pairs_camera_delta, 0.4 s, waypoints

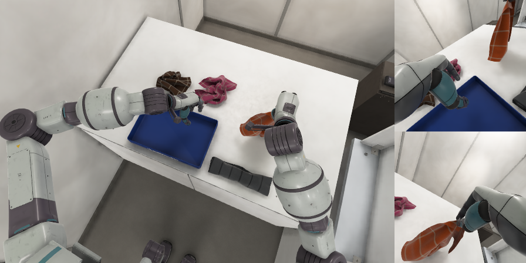R 304 -80 825, 18 5 98, 41 -91 -3, 0, tips 19 49 152, 26 62 154, 9 56 79. L -15 -71 980, 20 48 85, -64 72 -26, 38, tips 22 -18 153, 21 -98 154, 9 -54 93. Base. Camera 1847, -4 -36 -93

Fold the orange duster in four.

R: position x=+9 y=+4 z=-57 rotation rx=+3.9 ry=+2.0 rz=-1.0 thumb thumb_x=+8 thumb_y=+35 thumb_z=-17 index index_x=+6 index_y=-33 index_z=-19 middle middle_x=+0 middle_y=+0 middle_z=+0 | L: position x=+15 y=+1 z=-3 rotation rx=-3.9 ry=+4.0 rz=-4.0 grip=+1 thumb thumb_x=+0 thumb_y=+0 thumb_z=+0 index index_x=+0 index_y=+0 index_z=+0 middle middle_x=-1 middle_y=+0 middle_z=+1 | base forward=+0 left=+0 turn_left=+0.0
